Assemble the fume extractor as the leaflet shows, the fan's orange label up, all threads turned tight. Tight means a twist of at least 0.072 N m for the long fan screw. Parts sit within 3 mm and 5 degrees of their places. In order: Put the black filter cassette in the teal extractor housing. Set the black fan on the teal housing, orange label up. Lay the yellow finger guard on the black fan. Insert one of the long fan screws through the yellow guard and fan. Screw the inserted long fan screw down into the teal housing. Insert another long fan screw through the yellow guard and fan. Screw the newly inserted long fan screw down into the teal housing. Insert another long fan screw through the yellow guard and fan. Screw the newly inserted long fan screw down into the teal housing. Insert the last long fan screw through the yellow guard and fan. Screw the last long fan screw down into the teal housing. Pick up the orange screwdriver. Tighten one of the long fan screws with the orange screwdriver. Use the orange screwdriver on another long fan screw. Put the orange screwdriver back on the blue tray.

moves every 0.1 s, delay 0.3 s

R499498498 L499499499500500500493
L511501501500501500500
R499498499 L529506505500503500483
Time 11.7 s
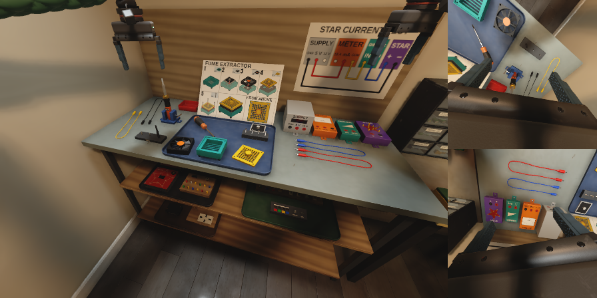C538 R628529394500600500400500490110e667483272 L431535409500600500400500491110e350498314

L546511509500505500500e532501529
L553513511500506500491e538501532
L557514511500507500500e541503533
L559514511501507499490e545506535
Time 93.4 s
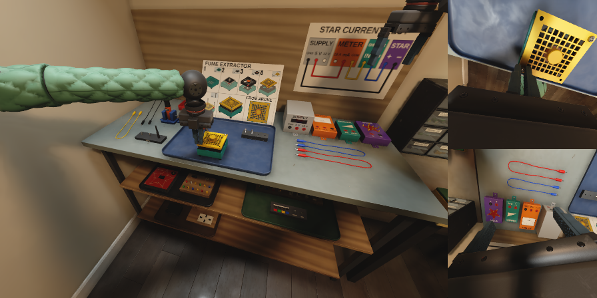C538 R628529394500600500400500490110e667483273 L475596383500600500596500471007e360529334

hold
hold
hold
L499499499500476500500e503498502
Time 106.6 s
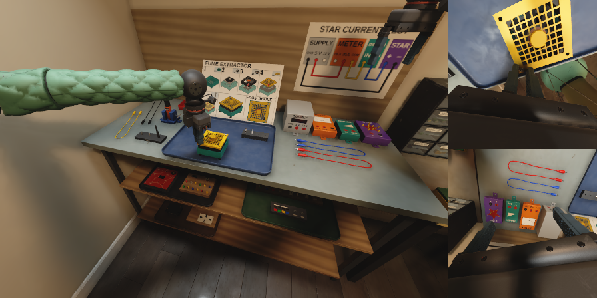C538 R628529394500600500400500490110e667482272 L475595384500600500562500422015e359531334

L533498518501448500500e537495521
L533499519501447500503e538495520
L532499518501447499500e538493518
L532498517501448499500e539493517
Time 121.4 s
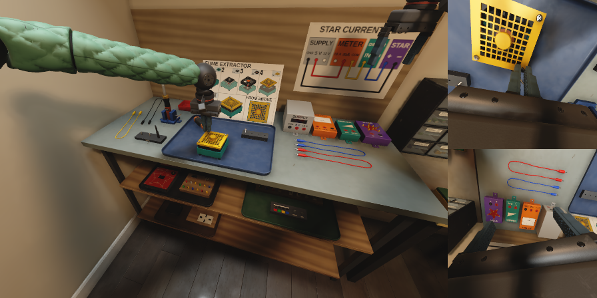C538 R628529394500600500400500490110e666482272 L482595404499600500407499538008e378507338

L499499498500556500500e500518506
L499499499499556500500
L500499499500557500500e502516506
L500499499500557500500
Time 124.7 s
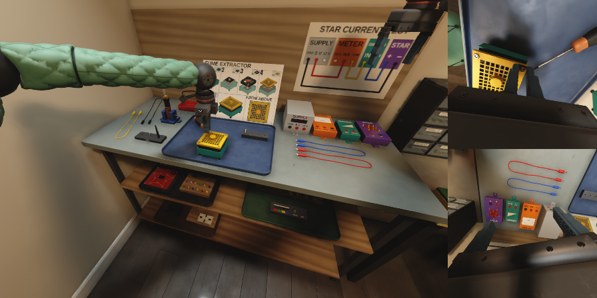C538 R628529394500600500400500490110e666482272 L482596404500600500514500599015e375517340

L499497499501443500500e511487501
L499499499500443500500
L499498500500442500500e512488501
L499499499500444500500
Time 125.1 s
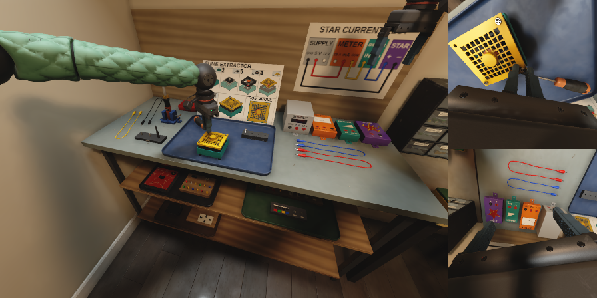C538 R628529394500600500400500490110e666482272 L482596404500600500436500577015e377512339

L500498499501444500500e513487501
L499499499501444500500e513486501
L499498499500442500500e514485500
L499498499500443499500
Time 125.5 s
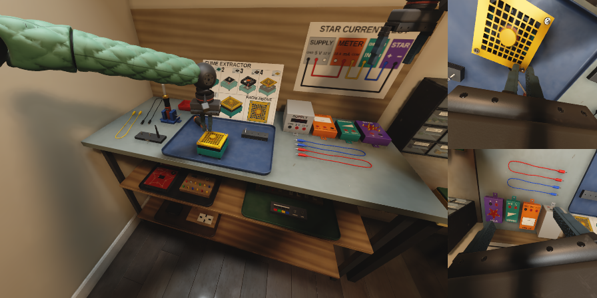C538 R628529394500600500400500490110e666482272 L482595404499600500400499505015e380504338

L500498499500443500500e516485500
L499498499500443500500
L499498499501444500500e519483499
L499499499501447500500
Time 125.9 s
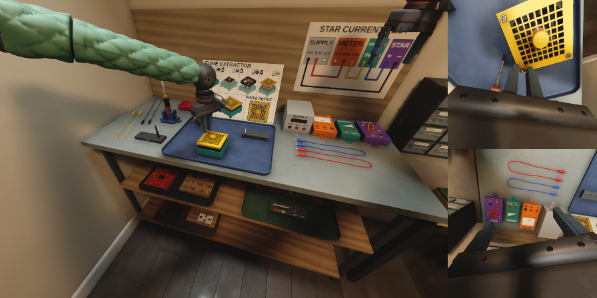C538 R628529394500600500400500490110e666482272 L482595404500600500430500429015e383497336

L500498499500466500500e515491501
L499499499500488500500
L499499499
L499499499500500500485
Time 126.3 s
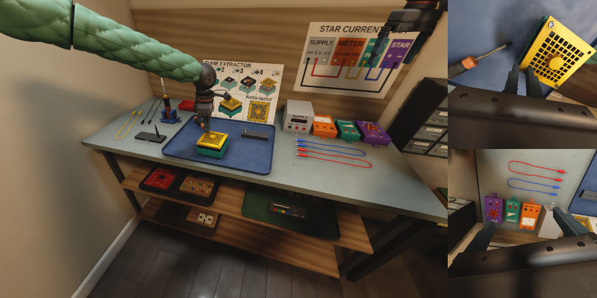C538 R628529394500600500400500490110e666482272 L482595404500600500500500400015e389488334

hold
hold
hold
L499499499500504500500
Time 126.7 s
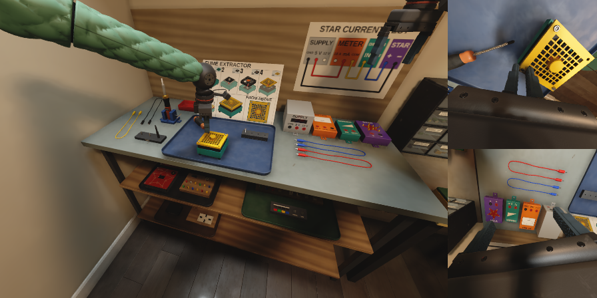C538 R628529394500600500400500490110e666482272 L482595404500600500505500400011e391486333

L499499499500523500500
L499499499500544500500e490523509
L499499499500554499500
L499499499500557499500e489527510
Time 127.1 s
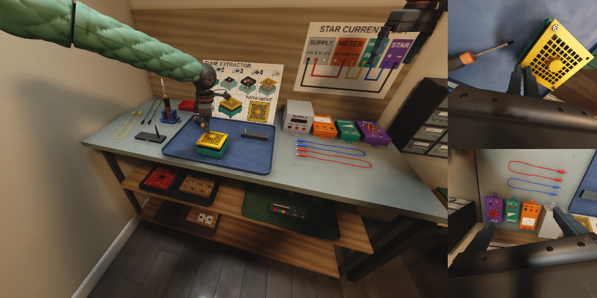C538 R628529394500600500400500490110e666482272 L482595404500600500503500400007e391487334

L499499498500556500500
L499499498500557500500e494524509
L499499498499556500500
L500499499500556500500e496523508
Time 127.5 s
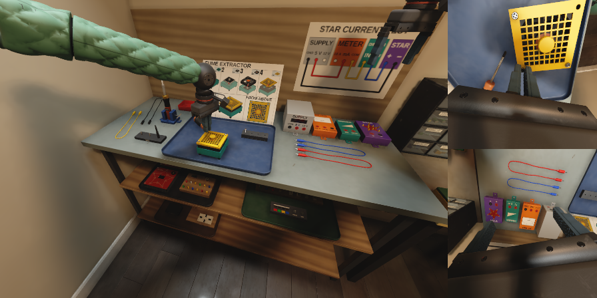C538 R628529394500600500400500490110e666482272 L482596404500600500428500431007e384495336

L500499499500556500500
L500499499500557500500e498521508
L499499499500556500500
L499499498500556500500e499520507
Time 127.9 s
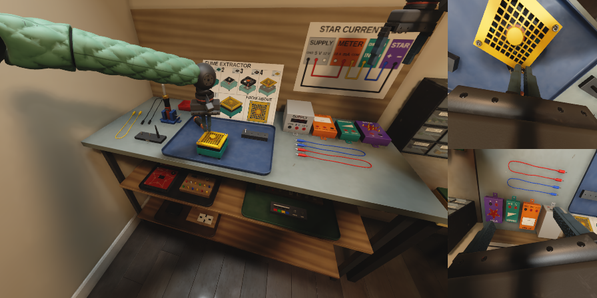C538 R628529394500600500400500490110e667482272 L482595404500600500400500507007e380503337

L499499498500557500500
L499498498500557500500e500518506
L500499499500556500500
L500498499500557500500e502516506
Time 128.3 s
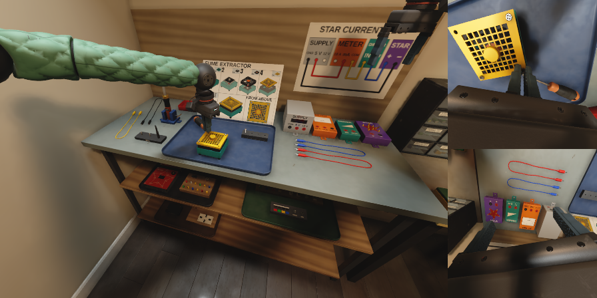C538 R628529394500600500400500490110e667482272 L482596404500600500439500579007e377511339

L499499498500556500500
L499498498500557500500e502515506
L499499499500557500500
L500499499500556500500e504514506
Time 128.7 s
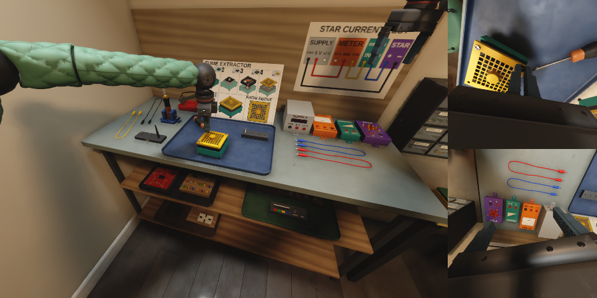C538 R628529394500600500400500490110e667482272 L482595404500600500516500599007e375516340

L499499498500556500500
L500498498500557500500e503513505
L499499499500556500500
L499499498500556500500e504512505
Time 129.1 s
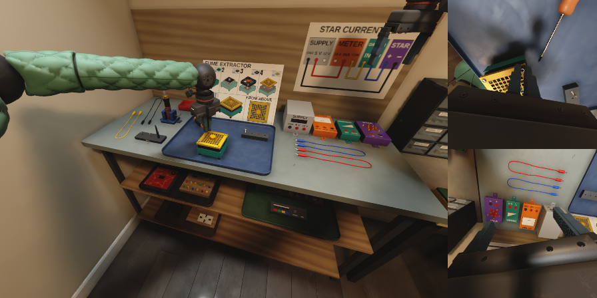C538 R628529394500600500400500490110e667482272 L482596404500600500584500554007e374522340

L499499498500557500500
L500498498500553500510e504513505
L499499499500534500508
hold
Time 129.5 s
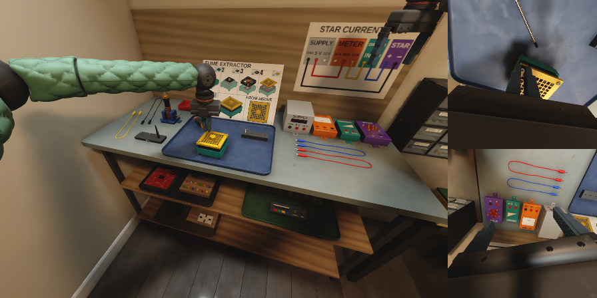C538 R628529393500600500400500490110e667482272 L482596404500600500596500474007e373526341

L499499499
hold
hold
L499498499500477500500e506498503
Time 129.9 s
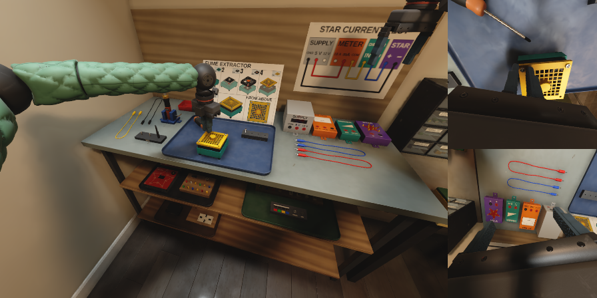C538 R628529394500600500400500490110e667482272 L482596404500600500578500438015e372529341

L499498499500454500500
L500498499500445500500e506494502
L499499499500443500500
L499498499500444500500e507493502
L499499499500443499500
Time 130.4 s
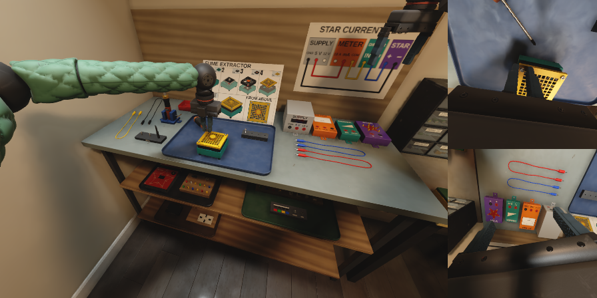C538 R628529394500600500400500490110e667482272 L482596404500600500597500477015e373527341

L499498499501443500500e508491502
L499499499500444500500
L500498499500444500500e508491502
L499499499500443500500
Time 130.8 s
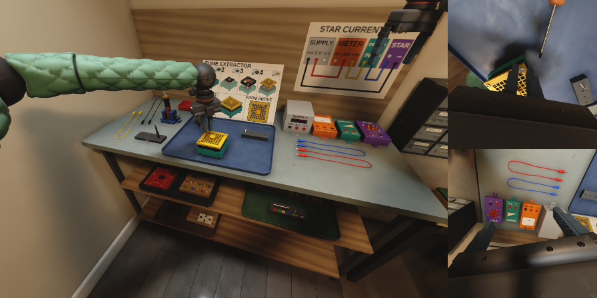C538 R628529394500600500400500490110e666482272 L482596404500600500582500557015e373523341

L500498499500444500500e509490502
L499499498500444500500
L499497499500443500500e509490501
L499499499500443500500
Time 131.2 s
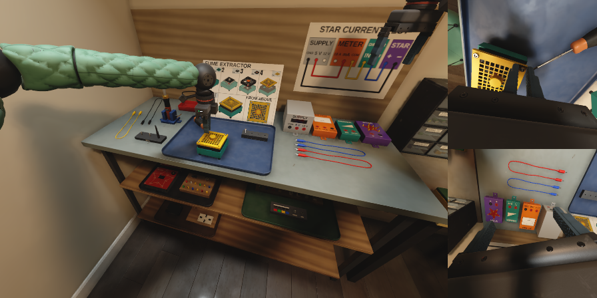C538 R628529394500600500400500490110e666482272 L482596404500600500514500599015e375518340

L500498499501443500500e510488501
L499499498500443500500
L499498499500444500500e511488501
L499499499500443500500
